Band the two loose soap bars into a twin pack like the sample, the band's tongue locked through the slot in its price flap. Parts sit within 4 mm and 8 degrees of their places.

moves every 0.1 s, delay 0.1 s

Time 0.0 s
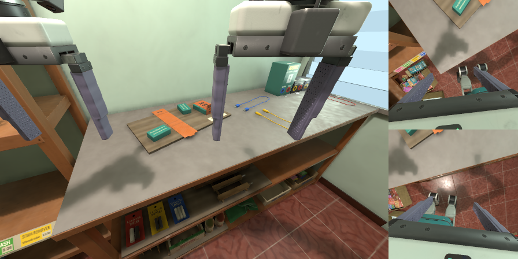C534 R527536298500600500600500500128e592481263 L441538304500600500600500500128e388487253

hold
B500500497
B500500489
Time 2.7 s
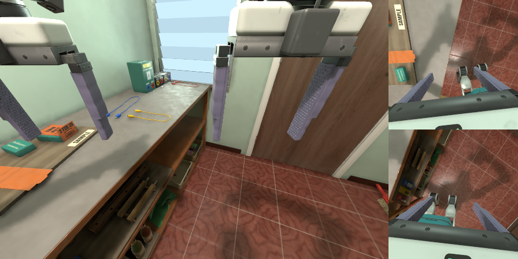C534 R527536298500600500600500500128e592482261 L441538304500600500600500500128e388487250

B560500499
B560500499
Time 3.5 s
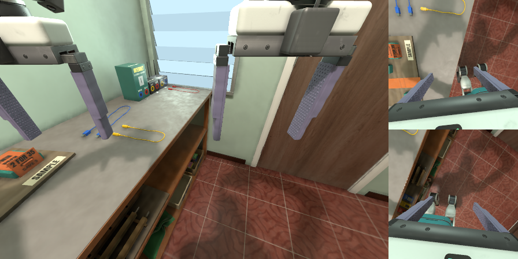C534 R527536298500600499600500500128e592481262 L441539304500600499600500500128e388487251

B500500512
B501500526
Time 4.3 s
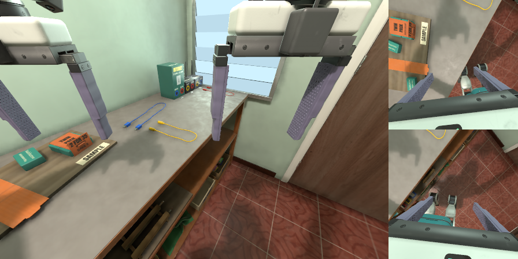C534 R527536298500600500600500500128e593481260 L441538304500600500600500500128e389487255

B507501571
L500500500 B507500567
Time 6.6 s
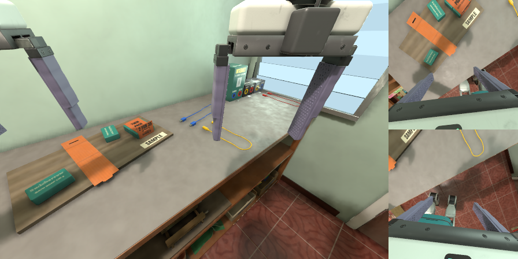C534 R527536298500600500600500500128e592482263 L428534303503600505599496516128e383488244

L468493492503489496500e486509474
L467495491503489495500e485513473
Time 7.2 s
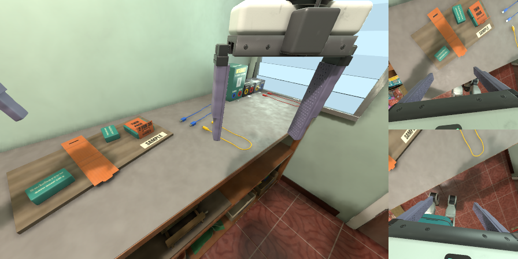C534 R527536298500600500600500500128e592482263 L407531297515598514590481539128e373497226

L477509490502492490500e486528481
L482511491501494489500e487530486
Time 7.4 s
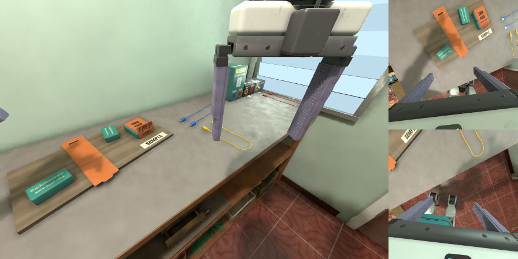C534 R527536298500600500600500500128e592482263 L402533295521596517585473545128e369503222

L487514493500496489500e488533491
L492515496500497489500e490532496
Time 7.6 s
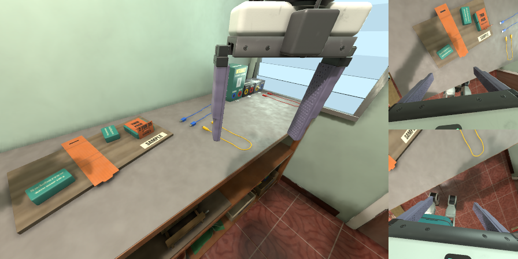C534 R527536298500600500600500500128e592482263 L398536293529594519581465548128e366510218

L497516499500499489500e491533501
L503516501500501489500e493529504
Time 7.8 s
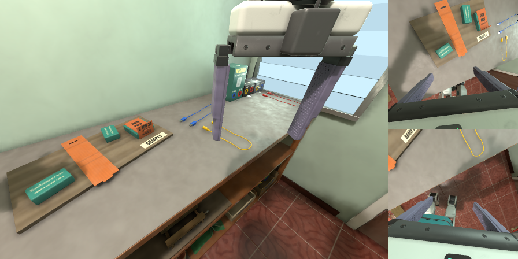C534 R527536298500600500600500500128e592481263 L397539293537591520576458549128e363518217

L508515503499503490500e494529509
L512513505499505491500e495527515
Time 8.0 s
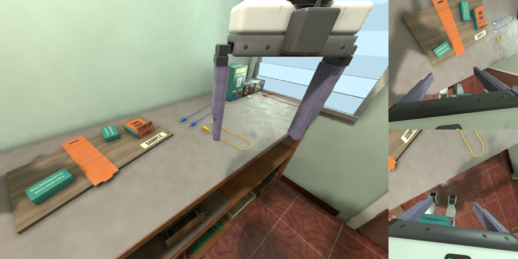C534 R527536298500600500600500500128e592482263 L398542293545587519573452548128e362525218

L515512507499506493500e497524519
L518510509499507494500e499522522
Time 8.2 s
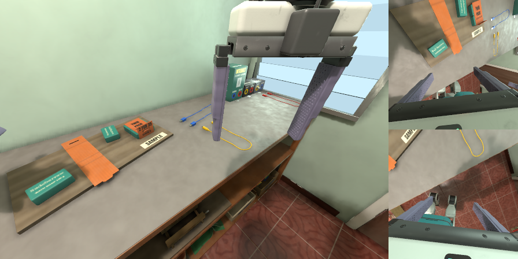C534 R527536298500600500600500500128e592482263 L401545294552584516572447545128e361531222

Re500500500 L521508509499508495500e500518524
L522505509499508497500e501514524
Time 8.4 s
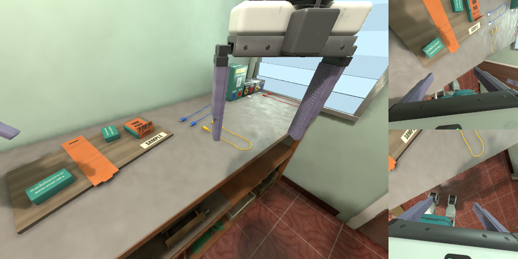C534 R527536298500600500600500500128e592482263 L405547296556582512572444542128e361536226

L522502509500508498500e502510526
Re500500500 L522501508500508499500e503505524
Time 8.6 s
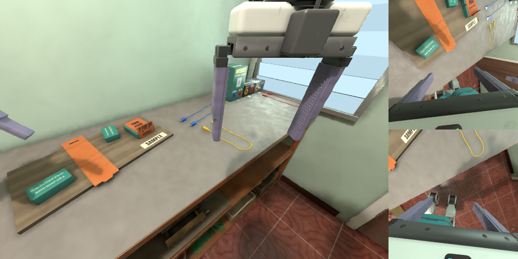C534 R527536298500600500600500500128e592482263 L410548298558581509573443538128e361539232

L520500507500508500500e503503522
L519499506500507501500e503498521
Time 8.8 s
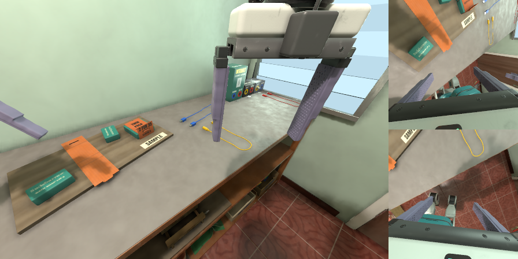C534 R527536298500600500600500500128e592481263 L415548300559581505575443533128e362540237

L518499505500506501500e504497519
L516498504500506502500e504497518
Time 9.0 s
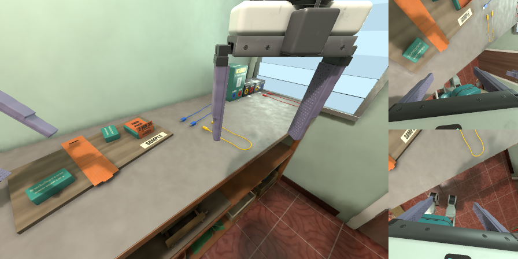C534 R527536298500600500600500500128e592482263 L419548301558581502577444529128e363540242

L513498504500505502500e503497514
L510498503501504502500e503497512
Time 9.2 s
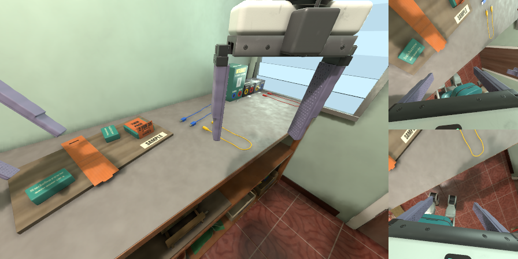C534 R527536298500600500600500500128e592482263 L422548302557582499580445526128e364539246

L508498502501503501500e503498509
Re500500500 L506499501500502501500e502496506
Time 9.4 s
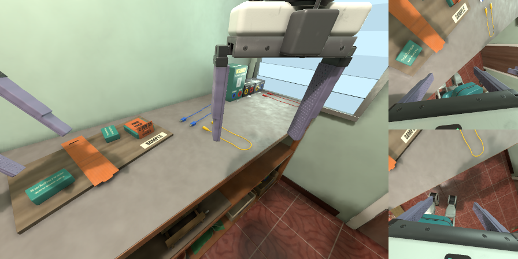C534 R527536298500600500600500500128e592482263 L424547302556583498581446523128e365539249

L504499501500502501500e502496504
hold
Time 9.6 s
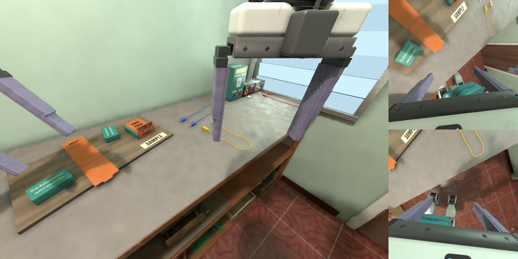C534 R527536298500600500600500500128e592481263 L425547302555584497582447522128e366538250

hold
hold
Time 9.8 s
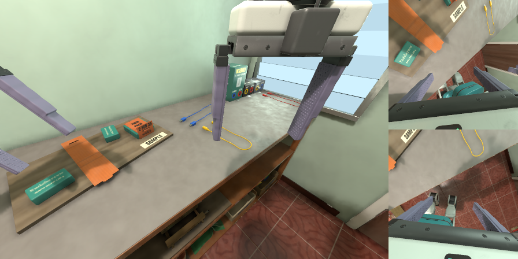C534 R527536298500600500600500500128e592482263 L426547303555584497582447521128e366537251

Re501504504
Re503510511
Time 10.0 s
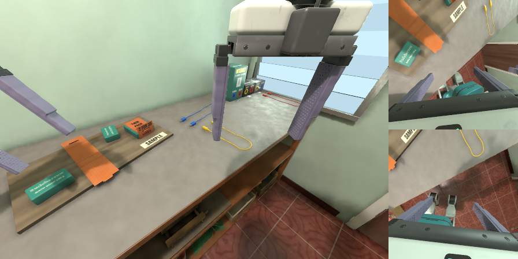C534 R527536298500600500600500500128e592482263 L426547303555584497582447521128e366537251

Re504514515
Re503516516
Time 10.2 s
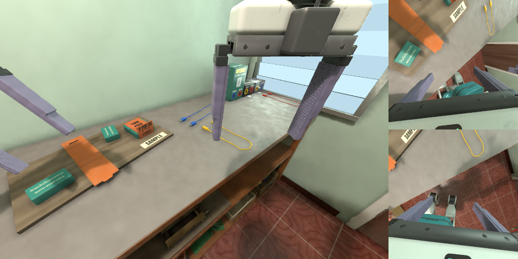C534 R527536298500600500600500500128e593484265 L426547303555584497582447521128e366537251

R498501500500500500466e502516516 L500501501500500500488
R485506504502496503500e496511514 L497506513505504501500
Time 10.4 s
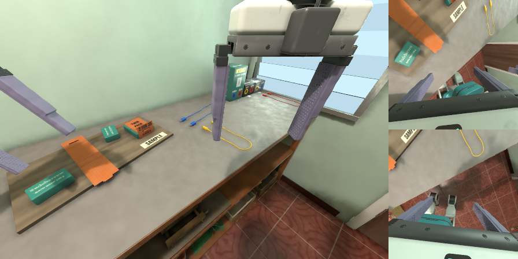C534 R527536298500600500600500500128e593487269 L426547303555584497582447521128e366537251

R470513507505492505500 L493513529511510502500
R457519510507489507500 L490519541515514503500
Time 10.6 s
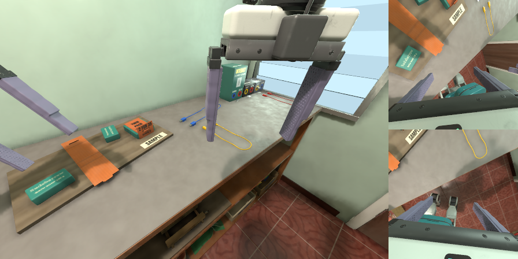C534 R522537300497600502600503504128e593490272 L425549307554584499583447515128e366538252

R449522512508487509500 L489521548517516503500
R446522513509486509500 L488522551518517504500
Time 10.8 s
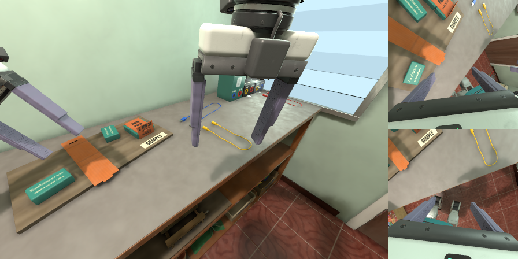C534 R512542302492599507599507513100e589491275 L423553316553585502585447499116e368539255

R445522512510486509500 L487522553519517506500
R445522512510486508500 L487522553519518507500
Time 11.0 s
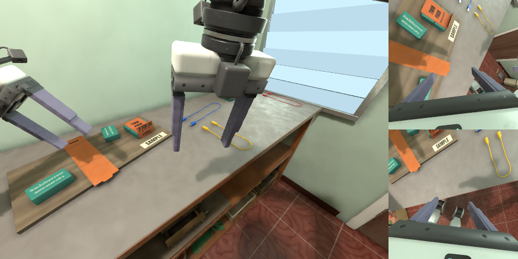C534 R501547305485598513596512524094e585493279 L420558327551586507585451480116e371541260

R446522513511486508500 L488522552519518507500e514502522
R446522513512486508500 L488522552519517507500e514502520
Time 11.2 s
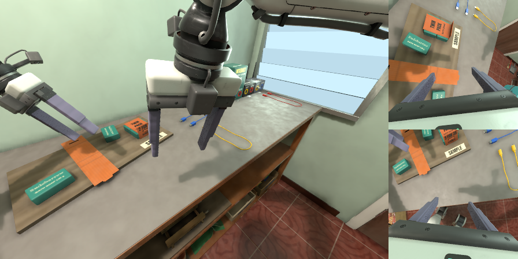C534 R489552308478596518592515535094e579495283 L418563339549587511583459462116e374542266

R446522512512487508500 L487521552518517508500e517501521
R446522513512487507500 L487521553518518508500e520499524
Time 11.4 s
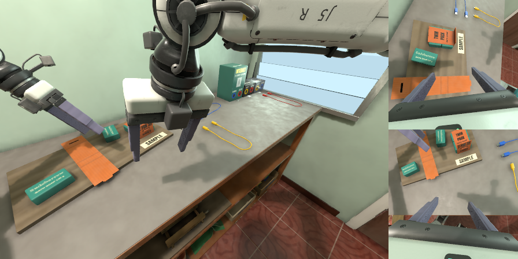C534 R477557311471593524587516546094e573497286 L415567350546587517578469446116e377542271

R446521513513487507500 L487521552518517509500
R446522513514488506500 L488519546516515509500
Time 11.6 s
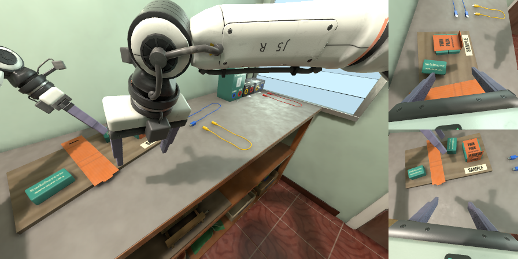C534 R465561314464589529582515556094e566499289 L413572361545587521571480432116e382542276

R447522513514488506500 L491516539513513507500
R448524513514489506500 L494511527509508505500
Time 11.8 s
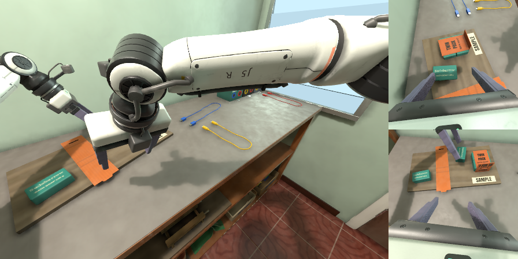C534 R453566316458584534576512564094e559502291 L411576371542587526564492423116e387541281

R451527512514490505500e465515503 L496507515505504504500
R457527510513491504500e467515501 L497502507503502502500
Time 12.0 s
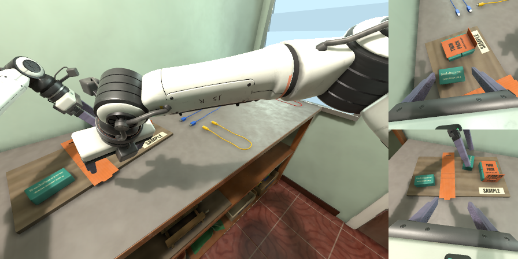C534 R442572319452579538570508571094e551506292 L410578375541587528559498420116e392541284

R465525509511493503500
R477519506507495502500
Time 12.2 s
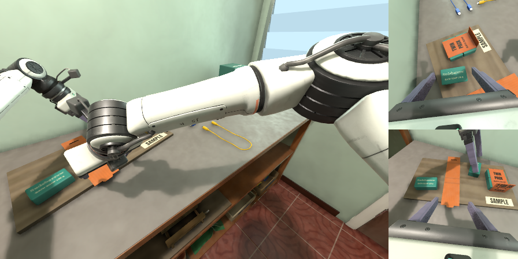C534 R433578321447574542565503576094e544510293 L409579376541587529558500419116e393540285

R488511504504497502500
R496504503
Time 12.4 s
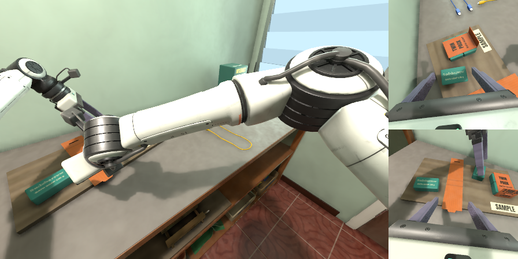C534 R429581322445572543562501578094e539513293 L409579377541587529558500419116e393540285

hold
R500500501
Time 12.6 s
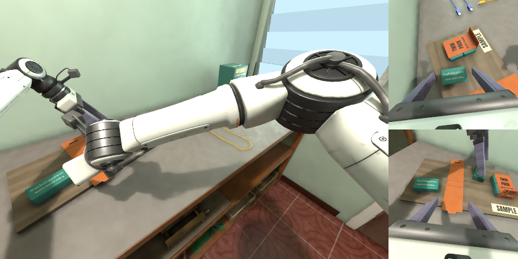C534 R428582322444571543562500579094e538514293 L409579377541587529559500419116e393540285

hold
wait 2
R500509501
